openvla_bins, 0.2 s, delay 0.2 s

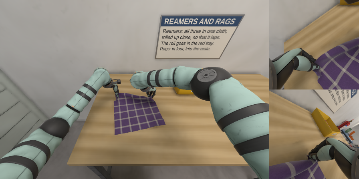R 99 51 641, -1 77 64, 88 -30 38, 0, tips 13 39 105, 19 43 106, 4 38 105. L -114 41 652, 23 88 42, 0 43 -90, 0, tips 14 -38 105, 19 -45 106, 3 -38 105. Base. Head 0 30. Camera 491, 0 -77 -64

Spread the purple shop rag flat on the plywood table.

126 128 138 128 128 128 2 128 128 128 128 128 128 128 128 128 126 129 139 125 128 129 2 128 128 128 128 128 128 128 128 128 128 128 128 128 128
